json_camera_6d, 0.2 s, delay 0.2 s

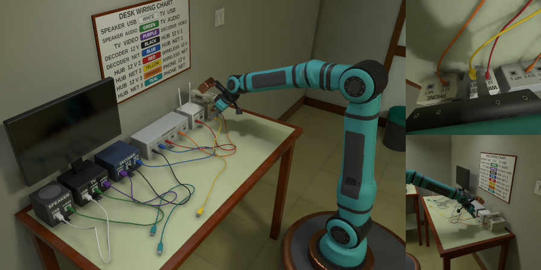R 53 -92 1700, -46 57 68, -51 46 -73, 15. Base. Camera 915, 0 -84 -54
{"arm": {"position": [0.053, -0.092, 1.700], "rotation": [0.730, 0.679, -0.080, -0.505, 0.457, -0.732], "gripper": 0.015}, "base": [0.000, 0.000, 0.000]}

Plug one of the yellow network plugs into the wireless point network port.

{"arm": {"position": [0.026, -0.086, 1.732], "rotation": [0.684, 0.717, -0.134, -0.589, 0.435, -0.681], "gripper": 0.000}, "base": [0.000, 0.000, 0.000]}
